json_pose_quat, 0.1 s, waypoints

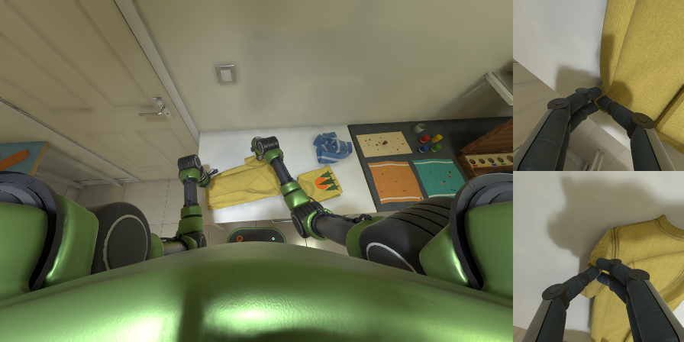R 566 -12 866, 5 1 -100, -85 -53 -5, 0, tips 0 -7 145, 12 5 147, -12 4 147. L 438 274 832, 35 9 -93, -82 -44 -35, 0, tips 0 6 145, 12 -5 147, -12 -5 147. Base. Head 0 66. Camera 93 1 1724, 41 0 -91, 0 -100 0
{"right": {"position": [0.566, -0.012, 0.866], "rotation": [0.017, -0.873, 0.486, -0.017], "gripper": 0.000, "thumb": [0.000, -0.007, 0.145], "index": [0.012, 0.005, 0.147], "middle": [-0.012, 0.004, 0.147]}, "left": {"position": [0.438, 0.274, 0.832], "rotation": [0.131, -0.840, 0.511, -0.130], "gripper": 0.000, "thumb": [0.000, 0.006, 0.145], "index": [0.012, -0.005, 0.147], "middle": [-0.012, -0.005, 0.147]}, "base": [0.000, 0.000, 0.000], "head": [-0.001, 1.152]}

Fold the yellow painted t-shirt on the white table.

{"right": {"position": [0.496, -0.028, 0.890], "rotation": [0.050, -0.875, 0.479, -0.057], "thumb": [0.000, 0.019, 0.129], "index": [0.012, -0.018, 0.134], "middle": [-0.012, -0.018, 0.135]}, "left": {"position": [0.417, 0.270, 0.841], "rotation": [0.223, -0.779, 0.555, -0.189], "thumb": [0.000, -0.021, 0.128], "index": [0.012, 0.017, 0.134], "middle": [-0.012, 0.017, 0.134]}, "head": [0.003, 1.151]}
